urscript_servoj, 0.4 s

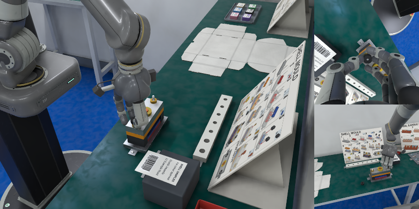R joints -18 13 -21 119 -7 61 -166, 485 8 115, -6 5 -100, -78 62 8, 21, tips 0 -20 174, 30 7 172, 0 24 178, -30 5 172. Torso joints 668. Camera 870 -524 670, -40 68 -61, 88 47 -5
servoj([-0.3190, 0.2294, -0.3658, 2.0814, -0.1273, 1.0720, -2.9047])
rq_move(220)
set_thumb([0.000, -0.020, 0.174])
set_index([0.030, 0.007, 0.172])
set_middle([0.000, 0.024, 0.178])
set_ring([-0.030, 0.005, 0.172])
set_torso([0.668])

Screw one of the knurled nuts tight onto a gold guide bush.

servoj([-0.2857, 0.2246, -0.3170, 2.0822, -0.1528, 1.0763, -2.9990])
rq_move(243)
set_thumb([0.000, -0.012, 0.172])
set_index([0.030, 0.015, 0.176])
set_middle([0.000, 0.013, 0.175])
set_ring([-0.030, 0.014, 0.176])
